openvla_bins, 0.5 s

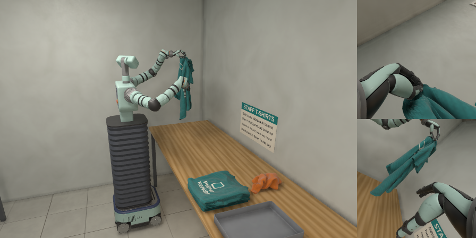R 69 -212 1976, 14 74 65, 29 -66 69, 81, tips 13 -11 103, 18 89 104, 4 89 106. L 56 -578 2237, 80 59 8, -59 74 32, 0, tips 13 -38 102, 18 -43 104, 3 -48 104. Base. Camera 960, -1 -95 -31

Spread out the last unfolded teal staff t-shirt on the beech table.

126 126 126 131 126 127 255 128 128 128 128 128 128 128 128 128 128 125 122 127 130 124 0 128 128 128 128 128 128 128 128 128 128 128 128
